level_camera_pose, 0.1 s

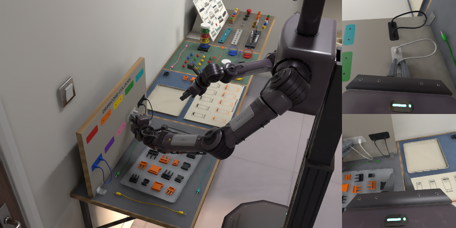R 59 1102 1510, -58 78 26, 42 1 91, 24. L -174 1141 1397, -47 15 87, -8 98 -20, 10. Base. Camera 1276, 0 63 78, 100 0 0
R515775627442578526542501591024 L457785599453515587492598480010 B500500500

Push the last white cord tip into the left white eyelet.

R514776628443578526542501591024 L453785600452514586492598479000
